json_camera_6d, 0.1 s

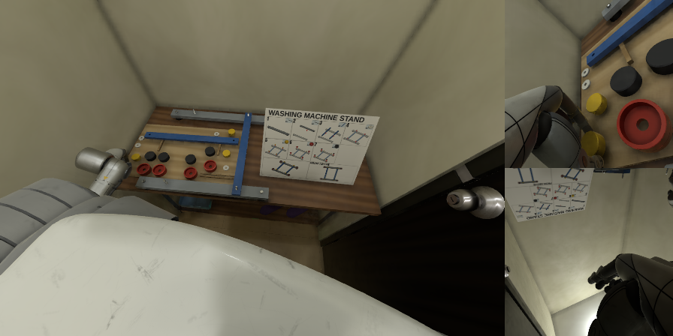R 281 406 368, 49 -67 -55, -60 -72 35, 104, tips 9 -10 133, 25 112 135, 7 113 135, -11 113 131. L -574 0 809, -21 56 81, 24 83 -51, 17, tips 15 -27 134, 18 -73 135, 7 -47 78, -11 -44 70. Base. Camera 719, 0 -53 -85
{"right": {"position": [0.281, 0.406, 0.368], "rotation": [0.633, -0.159, 0.758, -0.596, -0.725, 0.345], "gripper": 0.104, "thumb": [0.009, -0.010, 0.133], "index": [0.025, 0.112, 0.135], "middle": [0.007, 0.113, 0.135], "ring": [-0.011, 0.113, 0.131]}, "left": {"position": [-0.574, 0.000, 0.809], "rotation": [0.948, -0.091, 0.306, 0.244, 0.826, -0.508], "gripper": 0.017, "thumb": [0.015, -0.027, 0.134], "index": [0.018, -0.073, 0.135], "middle": [0.007, -0.047, 0.078], "ring": [-0.011, -0.044, 0.070]}, "base": [0.000, 0.000, 0.000]}

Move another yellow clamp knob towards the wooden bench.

{"right": {"position": [0.281, 0.406, 0.368], "rotation": [0.632, -0.159, 0.758, -0.596, -0.725, 0.345], "gripper": 0.104, "thumb": [0.009, -0.010, 0.133], "index": [0.025, 0.112, 0.135], "middle": [0.007, 0.113, 0.135], "ring": [-0.011, 0.113, 0.131]}, "left": {"position": [-0.574, -0.002, 0.807], "rotation": [0.948, -0.089, 0.306, 0.241, 0.827, -0.508], "gripper": 0.001, "thumb": [0.019, -0.066, 0.117], "index": [0.024, -0.034, 0.117], "middle": [0.007, -0.047, 0.075], "ring": [-0.011, -0.044, 0.067]}, "base": [0.000, 0.000, 0.000]}
